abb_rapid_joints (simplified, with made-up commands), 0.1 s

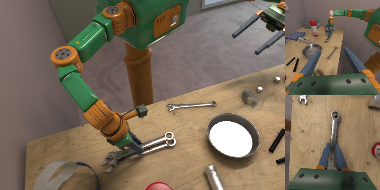R joints 85 77 -88 77 -73 80 -71, 371 -344 35, 12 30 -95, 93 -36 0, 18. L joints 73 46 -52 66 -42 92 -65, 398 92 209, -14 -93 -34, -99 10 12, 80. Torso joints 824. Camera 640 -484 649, -53 35 -77, 63 77 -8
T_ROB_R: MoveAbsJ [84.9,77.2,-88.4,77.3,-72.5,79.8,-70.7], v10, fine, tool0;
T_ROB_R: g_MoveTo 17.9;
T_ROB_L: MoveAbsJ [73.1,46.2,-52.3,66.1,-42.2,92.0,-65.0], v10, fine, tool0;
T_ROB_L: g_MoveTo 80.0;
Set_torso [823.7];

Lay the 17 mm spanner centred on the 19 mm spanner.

T_ROB_R: MoveAbsJ [84.7,75.7,-88.4,74.4,-72.2,80.2,-72.6], v150, fine, tool0;
T_ROB_R: g_MoveTo 0.0;
